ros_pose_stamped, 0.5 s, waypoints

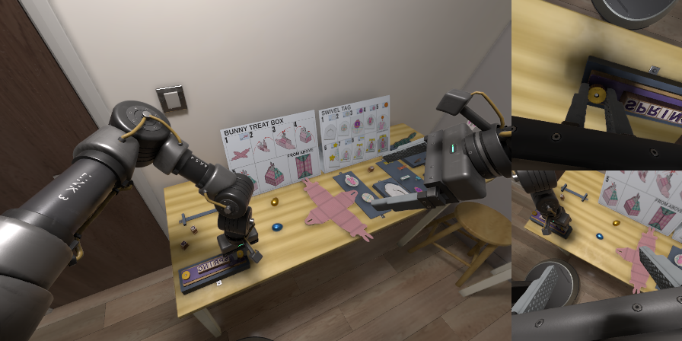R 407 -214 445, 36 50 -79, 90 -42 15, 110. L 413 79 62, 0 0 -100, -49 87 0, 22. Base. Camera 131 7 723, 71 5 -70, 7 -100 0
right_pose: {position: {x: 0.4074, y: -0.2140, z: 0.4454}, orientation: {x: -0.784, y: -0.528, z: -0.306, w: 0.113}}
right_gripper: {position: 0.1100}
left_pose: {position: {x: 0.4127, y: 0.0792, z: 0.0618}, orientation: {x: 0.255, y: -0.967, z: -0.001, w: 0.000}}
left_gripper: {position: 0.0223}
base: {forward: 0.0000, left: 0.0000, turn_left: 0.000}

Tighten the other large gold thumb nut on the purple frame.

right_pose: {position: {x: 0.4075, y: -0.2146, z: 0.4451}, orientation: {x: -0.784, y: -0.528, z: -0.306, w: 0.114}}
left_pose: {position: {x: 0.4129, y: 0.0782, z: 0.0616}, orientation: {x: 0.097, y: -0.995, z: -0.001, w: 0.000}}
left_gripper: {position: 0.0373}
base: {forward: 0.0002, left: 0.0000, turn_left: 0.000}
